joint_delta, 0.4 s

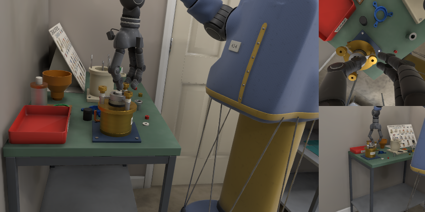R joints 127 23 -119 120 -62 23 -21, 630 -48 162, -1 0 -100, -91 -42 1, 29, tips 0 -26 177, 15 25 178, -15 25 178. Torso joints 625. Camera 1015 742 400, -53 -78 -33, -85 52 13

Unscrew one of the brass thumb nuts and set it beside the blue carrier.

R479512530500467490946499t500500500i500500500m500500500
